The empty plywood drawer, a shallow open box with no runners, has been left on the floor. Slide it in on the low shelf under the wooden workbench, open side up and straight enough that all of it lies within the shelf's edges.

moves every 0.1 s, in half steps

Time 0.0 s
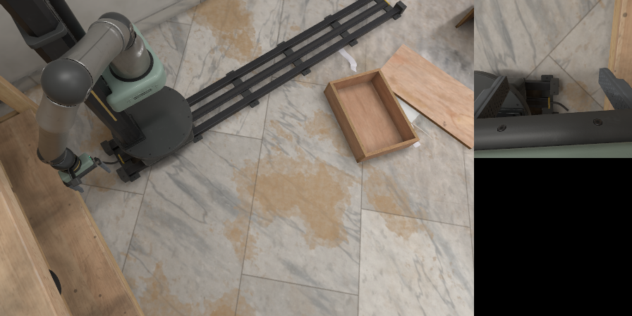C571 R372774320518597486423506436110e409642342

hold
B501500500
B505500499
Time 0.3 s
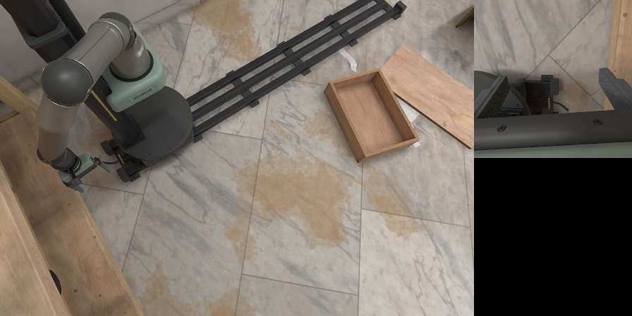C571 R372774320518597486423506436110e410642342

B510500497
B514500495
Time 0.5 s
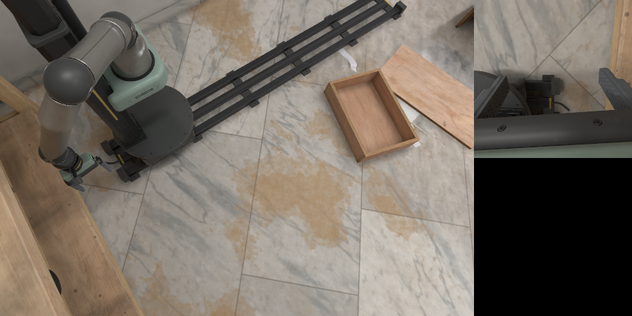C571 R373774321518597486423506437110e411642343

B519500494
B524501494
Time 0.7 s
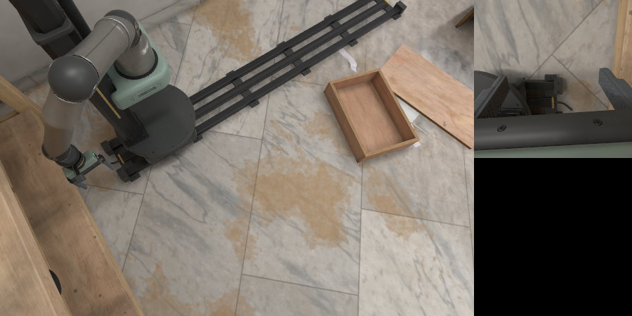C571 R375774323518597486422506437110e413642345

B528501492
B532500491
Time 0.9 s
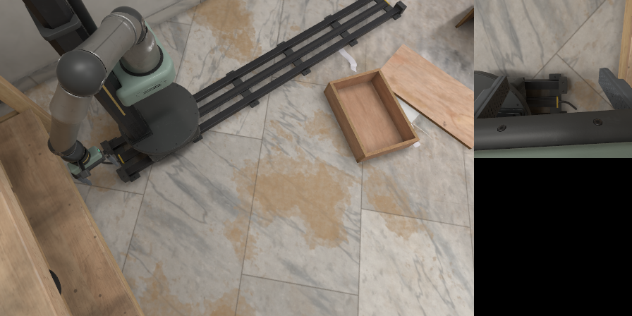C571 R379774327518597486422506438110e418642349

B536501490
B541502488
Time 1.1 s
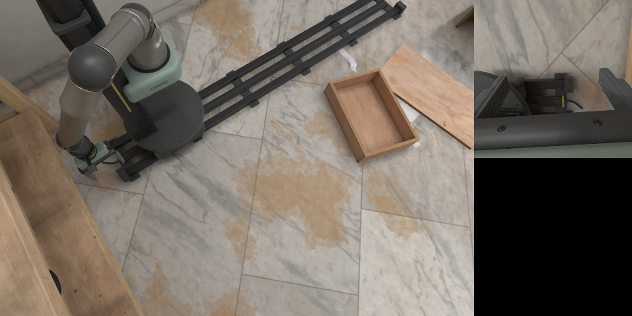C571 R384774332518597486421506439110e423642353

B545502487
B548503486
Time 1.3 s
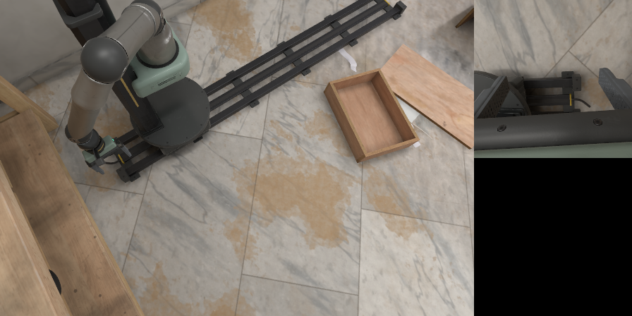C571 R391774339518597485419506441110e430642359

B551504485
B555504484
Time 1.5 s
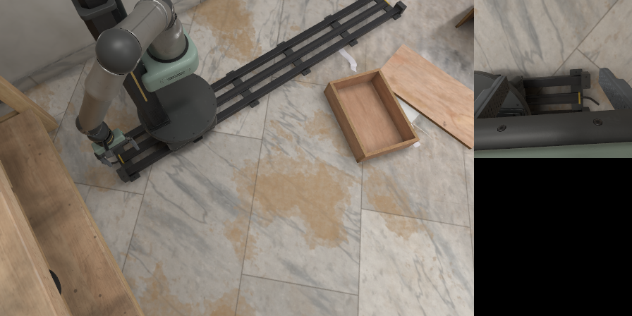C571 R397774346517597485418506443110e437642365

B558505484
B561507483
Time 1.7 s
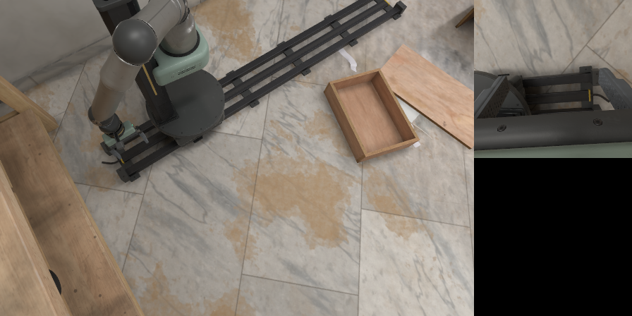C571 R406774354517597485417506445110e446642373

B563507482
B565508481
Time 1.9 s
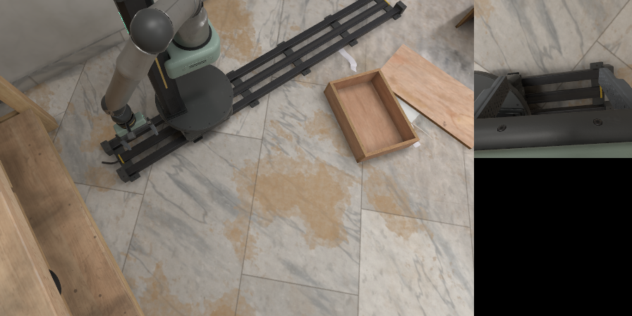C571 R415774364516597484415506447110e455642381

B567510481
B568511481
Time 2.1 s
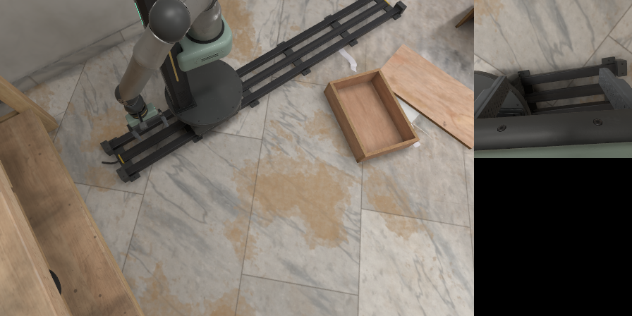C571 R424774374516597483414506450110e465642389

B570512480
B571514480
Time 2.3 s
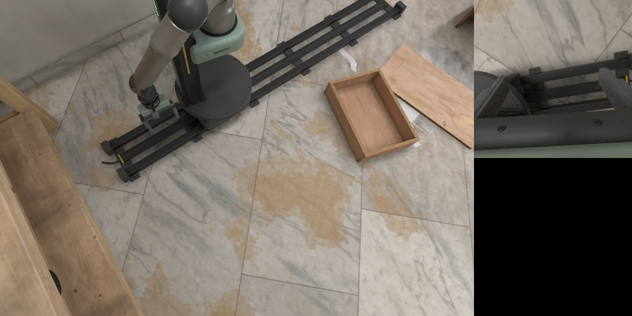C571 R435774384515597483412506453110e476642398

B571515480
B571515480
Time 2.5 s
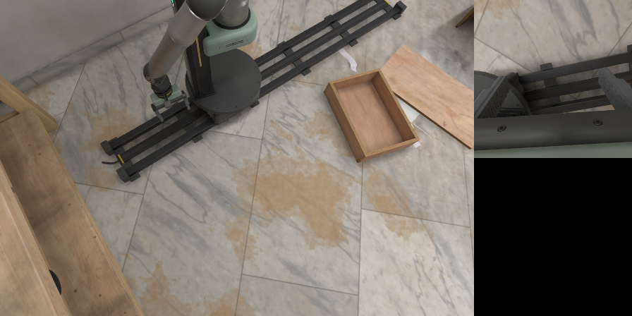C571 R445774395515597483411506455110e487642408

B570517480
B570519480
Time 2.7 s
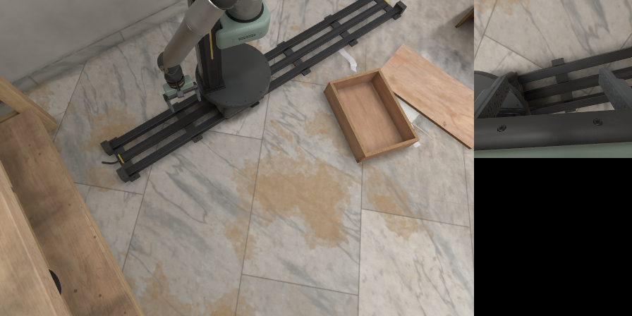C571 R456774406514597482409506458110e498642418

B569519480
B568519480
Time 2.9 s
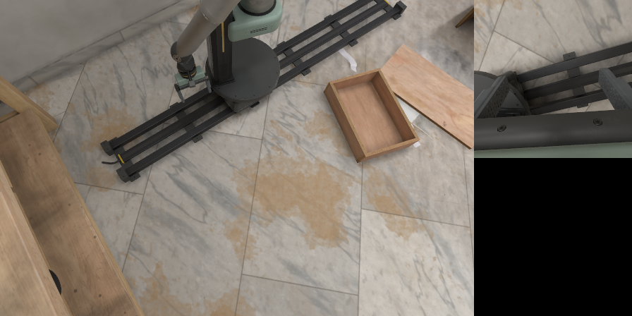C571 R466774417514597482408506461110e509642427

B566520480
B564522481
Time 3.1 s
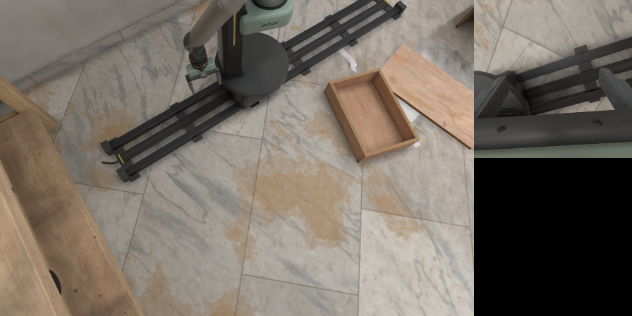C571 R476774427513597481407506464110e519642436

B562522482
B560521482
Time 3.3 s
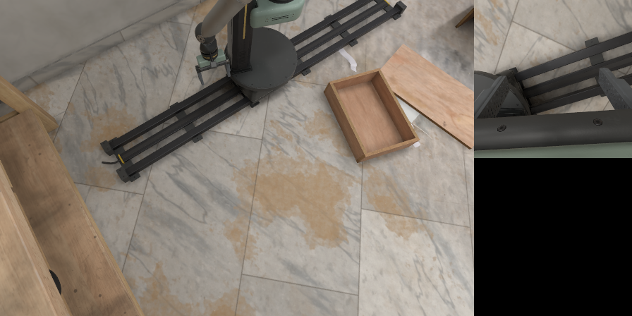C571 R486774438513597481406506467110e529642446

B556521483
B553521484
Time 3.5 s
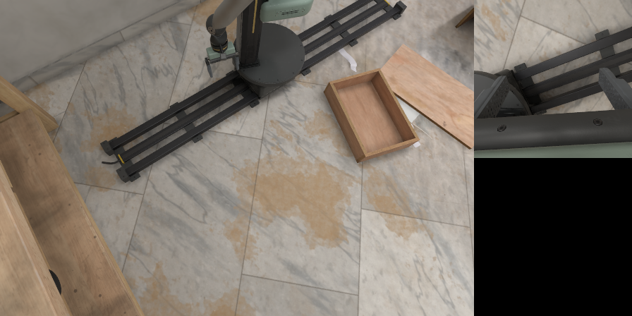C571 R495774447512597481405505469110e538642454

B550520485
B547520486
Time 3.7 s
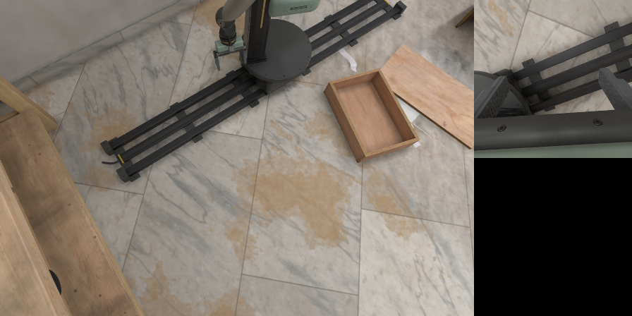C571 R503774455511597480404505471110e547642461

B543519487
B540518487
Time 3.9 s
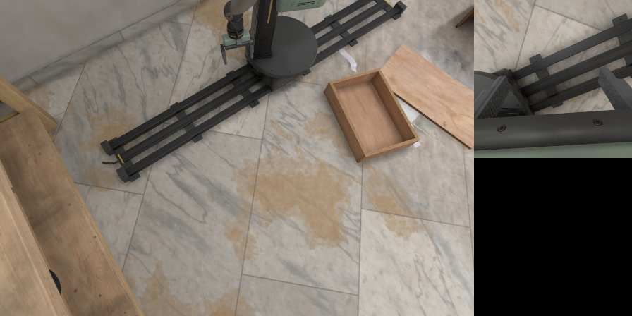C571 R510774463511597480404505473110e554642468

B536517488
B532515490
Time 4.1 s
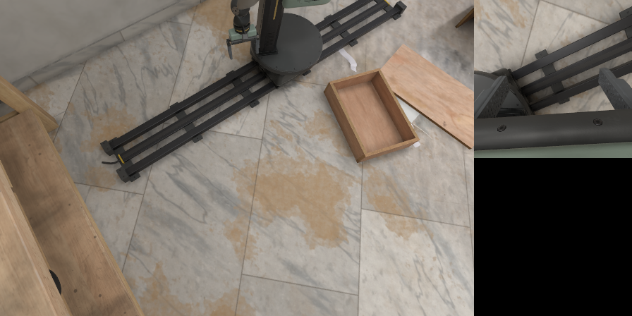C571 R516774470511597480403505475110e560642474

B528513492
B524512493
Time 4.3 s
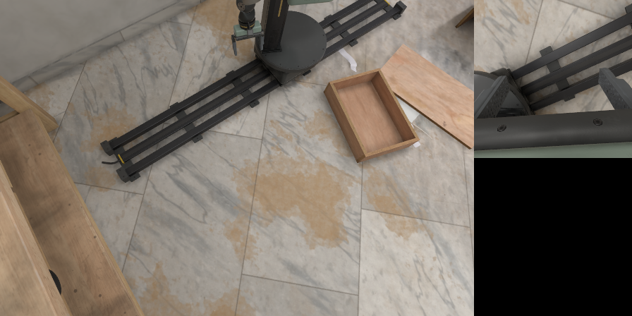C571 R521774474510597480403505477110e565642478

B520510493
B516508495
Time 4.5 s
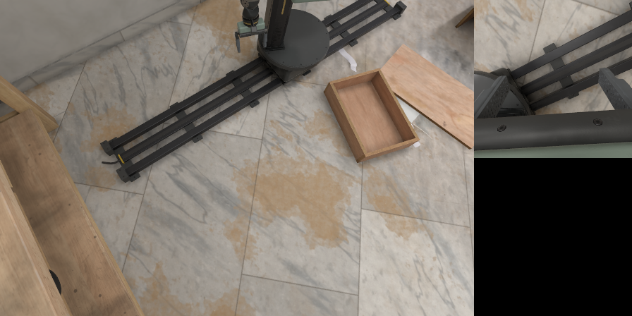C571 R524774478510597480403505478110e568642481

B511506496
B507503498
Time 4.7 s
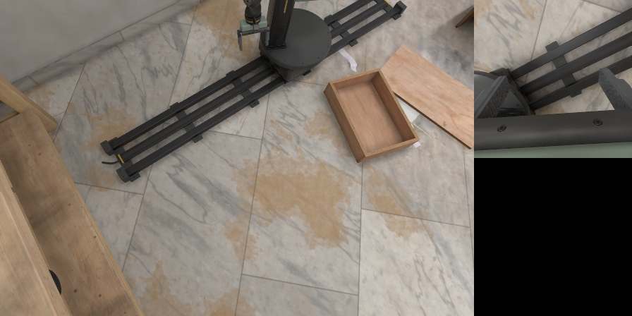C571 R526774480510597479403505478110e570642483

hold
hold
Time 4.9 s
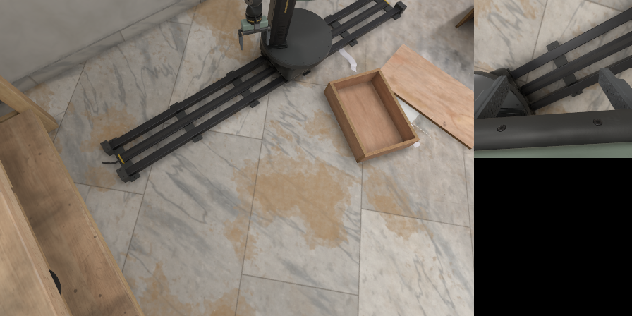C571 R527774481510597480403505478110e571642483

hold
hold
hold
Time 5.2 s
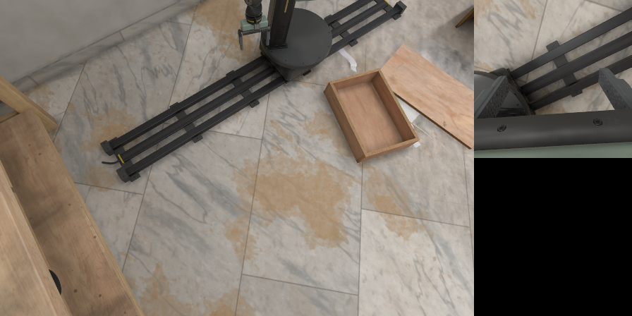C571 R527774481510597480403506478110e571642483

R501500498500498500500
R504502497502494501500
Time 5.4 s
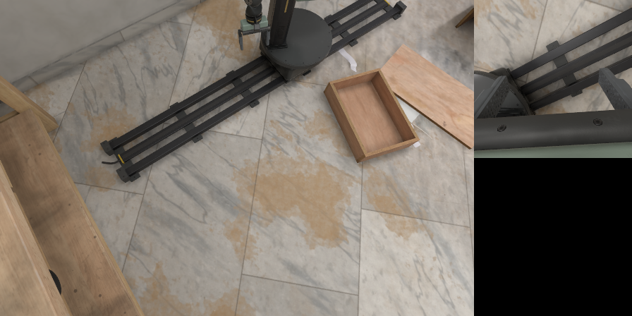C571 R527774480510597480403506478110e571642483

R509504496504488502500
R515506492506482506500
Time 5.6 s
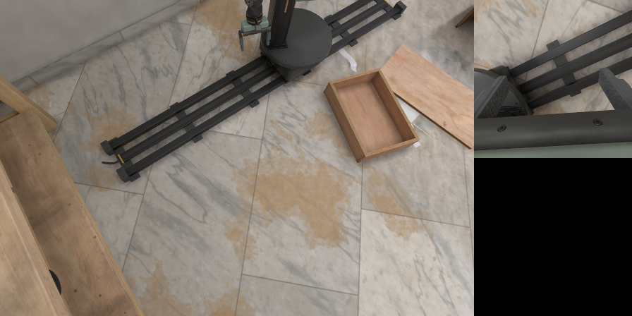C571 R528774480510598481404505474110e572642483

R522508489508474506500
R525510486510468507500
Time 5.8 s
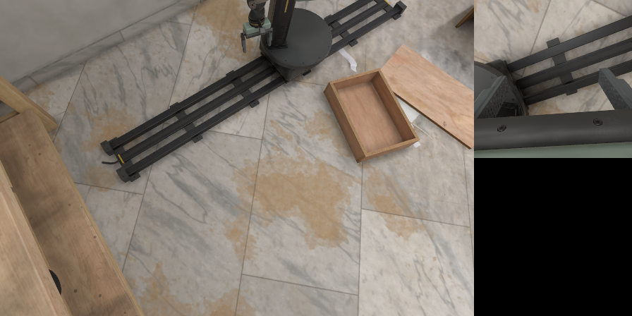C571 R530775479509598485407504465110e575643481

R526510485511462508500
R531512480510454510500
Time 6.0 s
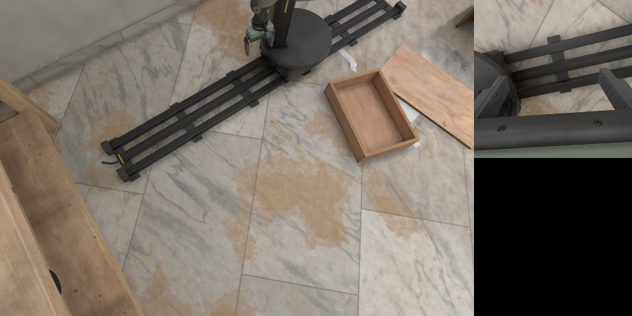C571 R533776477508599491413502451110e579643479

R535512478512448511500
R538512475515442515500
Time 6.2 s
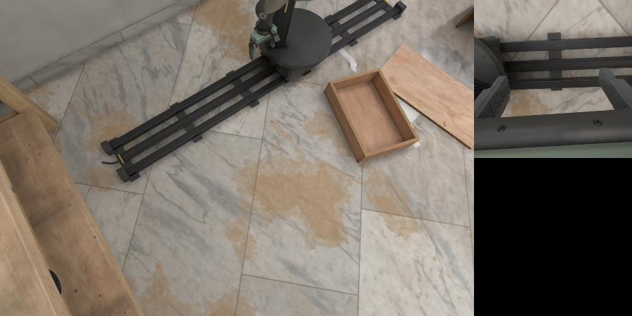C571 R537778475505600496424501435110e585644477

R540512472515436515500
R542510468515432515500
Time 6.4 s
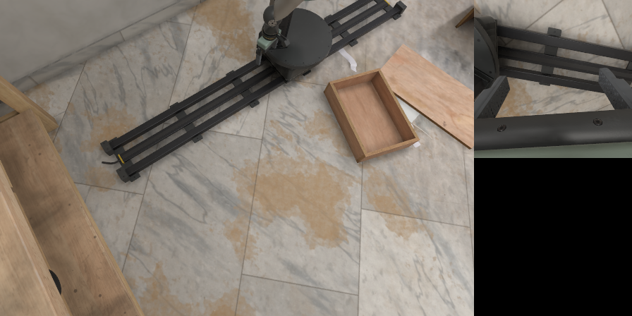C571 R541779472499600503442502418110e593646475

R543510462516426517500
R547508455516420520500
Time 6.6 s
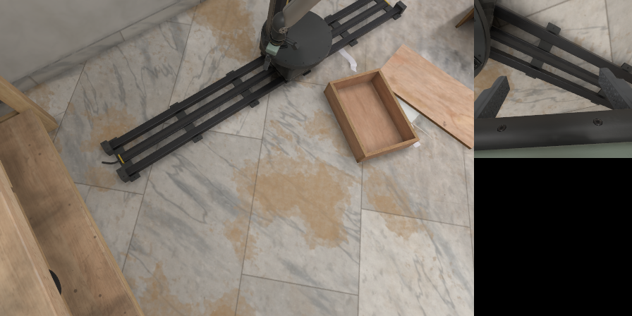C571 R546780468491599507468504405110e602647473

R552506449516416520500
R558504443516412522500
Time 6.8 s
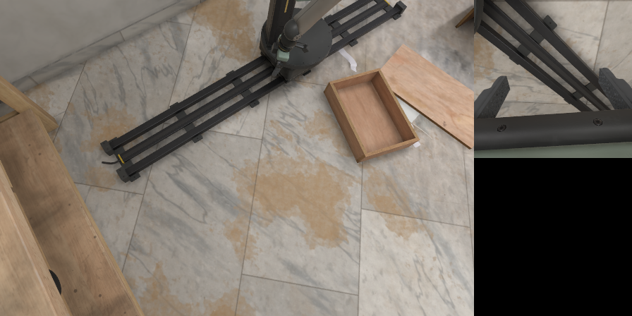C571 R552781462481598509499509400110e612649472

R566502436516408522500
R576500430515404524500
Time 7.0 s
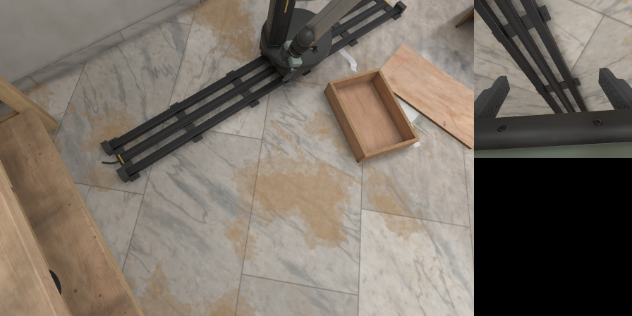C571 R559781455470595506534516407110e624651473

R588500425513402523500
R602500423512402524500
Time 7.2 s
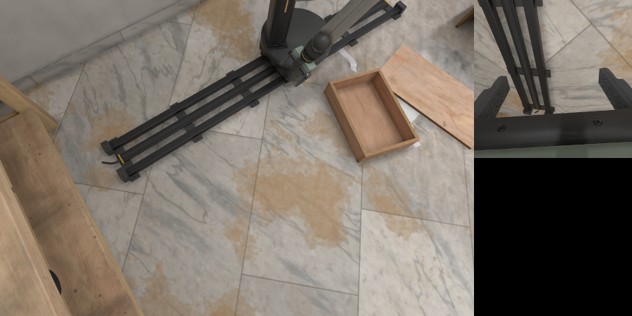C571 R569781446461592497564525427110e636653476

R616498424511400526500
R632496428511398526500
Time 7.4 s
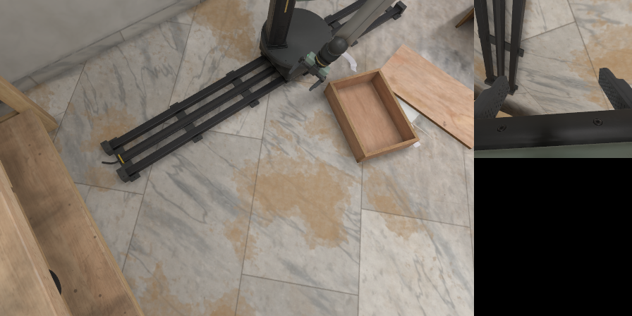C571 R582781438455588485584535458110e648655480

R646498435510398528500
R660498443507398529500
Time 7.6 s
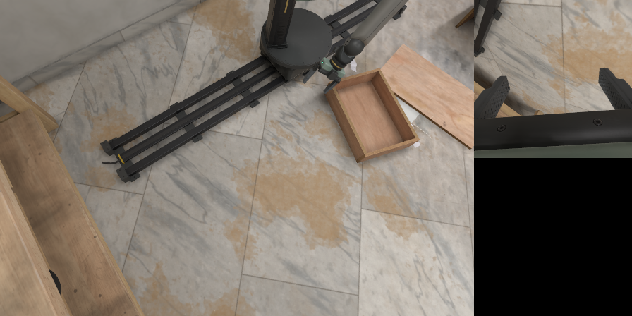C571 R598780430455584470589546495110e660658487

R671500456505400528500
R682500470504402527500
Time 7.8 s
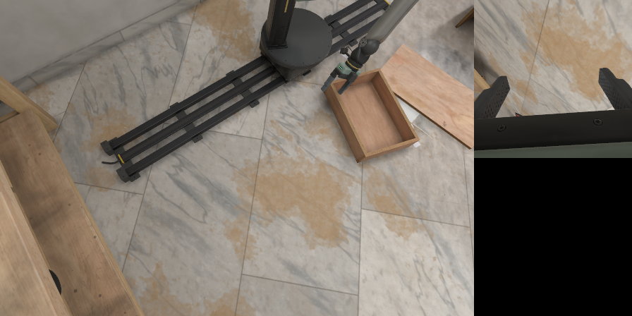C571 R617780425461581456578555530110e671660496

R689502486501402528500
R690500497498400529500e563518581
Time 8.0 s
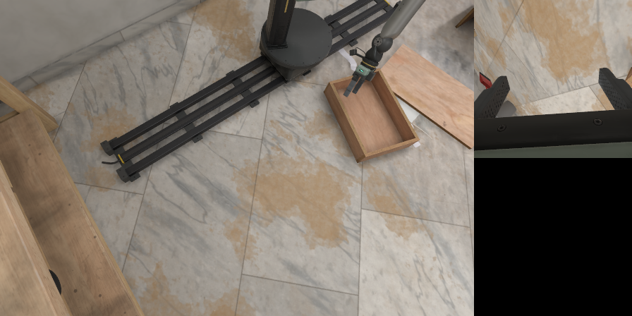C571 R638780423472577443555562556110e680663506

R689498508494400528500e554518581
R688494517489398528500e552526585
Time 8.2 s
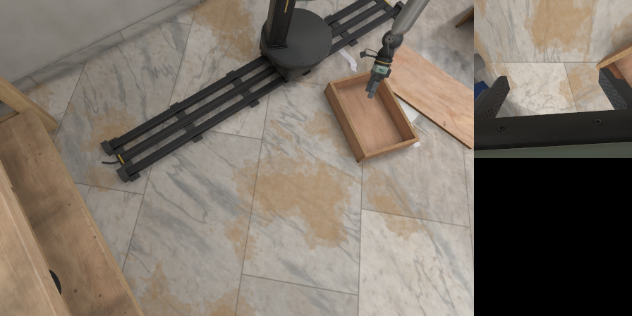C571 R660780424487574434523567571110e686665515

R687494528486396531500e549532587
R681492538481396531500e542536583
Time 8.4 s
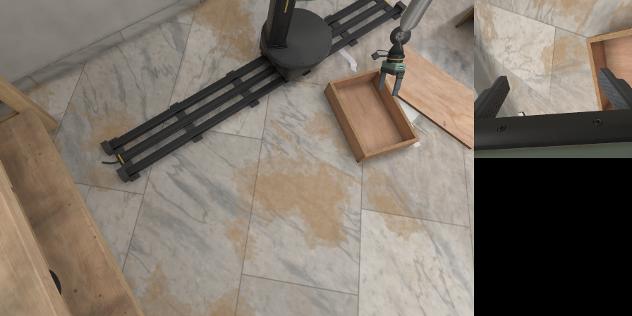C571 R681780427507570429485571569110e691669525

R674492552480396528500e534538580
R662496566479400527500e527538576
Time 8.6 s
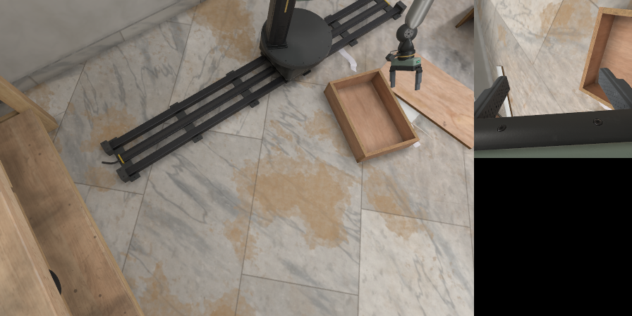C571 R701779433528567431452572550110e695673534

R644500579478406524500e521538570
R620502585480414521500e517538566
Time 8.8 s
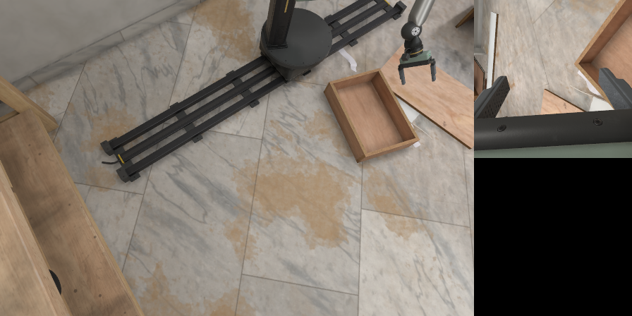C571 R717779442545565439431569522110e698677542

R596504583484424517500e512534554
R578506578488434514500e508528540
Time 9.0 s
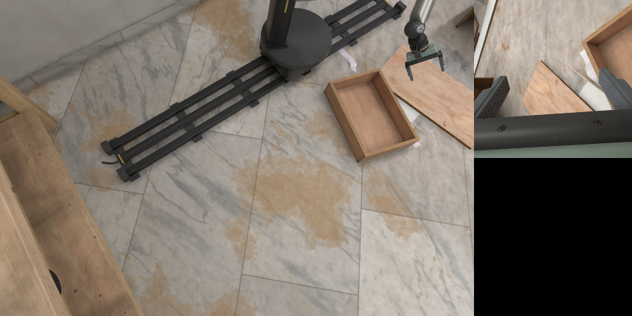C571 R728779452557565450423564496110e699681548

R560506571489444512500e505522537
R542506561493456510500e504520531
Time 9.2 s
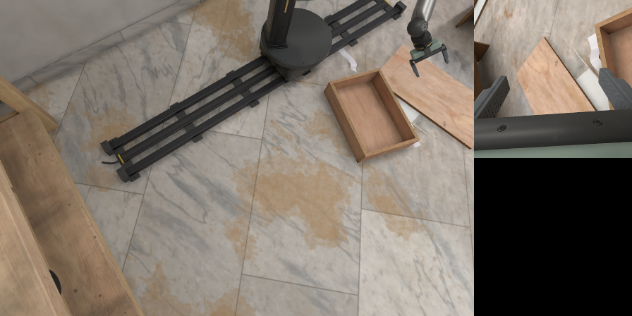C571 R735780460564566461423559476110e700683553

R529506547494466506500
R521504534495476504500
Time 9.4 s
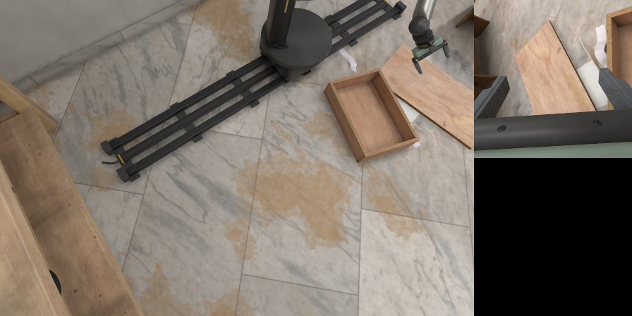C571 R739781466567567468426557464110e700685556

R510504519498486504500
R503500506
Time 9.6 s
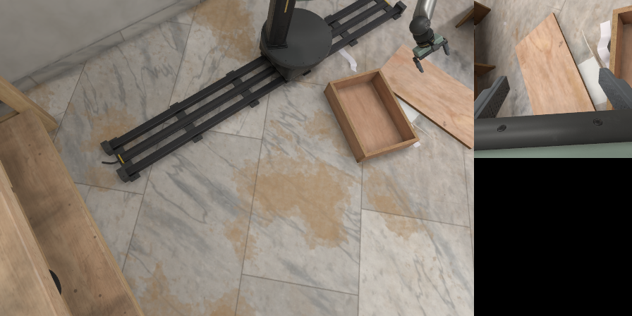C571 R740781469567568472427555459110e700685556

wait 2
R500500500
hold
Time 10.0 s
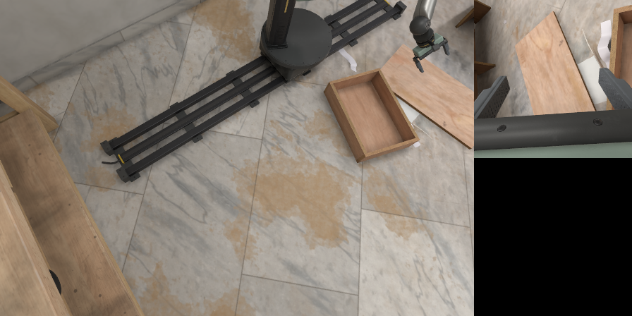C571 R740781469567568472427555459110e700685556

R500504500
R500512500e500514500
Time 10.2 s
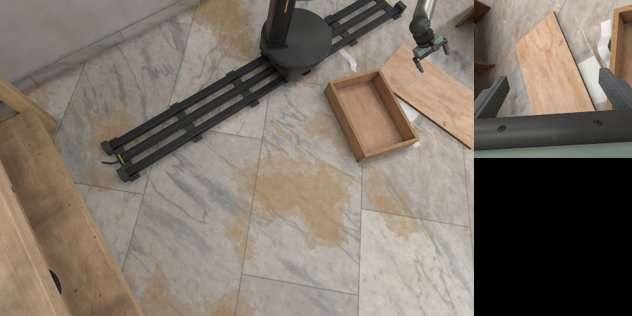C571 R740782469567568472427555459110e700686556

R500522500e500524504
R500530500e500532504
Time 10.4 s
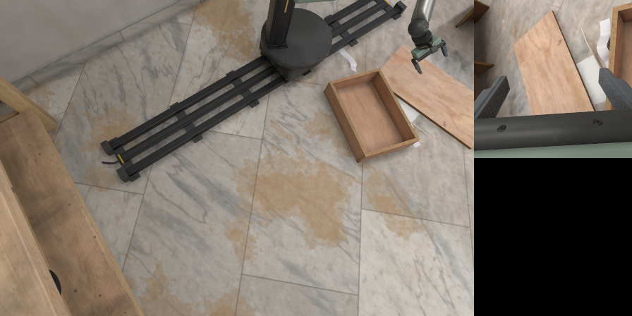C571 R740785469567568472427555460110e700688557

R500536500e500538500
R500546500e500544500
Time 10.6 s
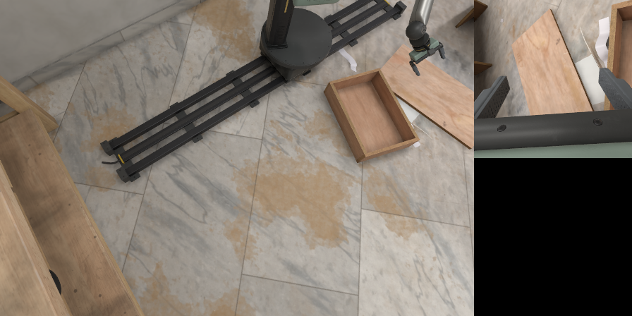C571 R740789469567568472427555460110e700693557

R500552500e500550496
R500552500e500550496
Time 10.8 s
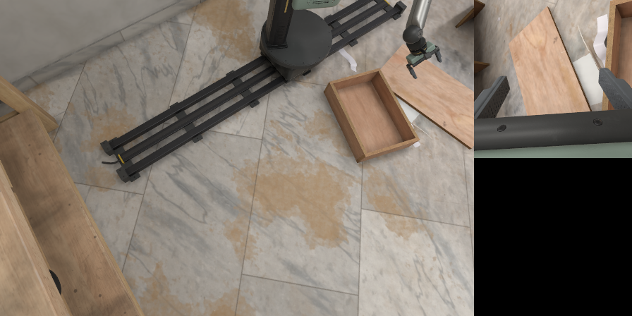C571 R740796469567568472427555459110e700698556

R500548500e500548500
R500544500e499544502
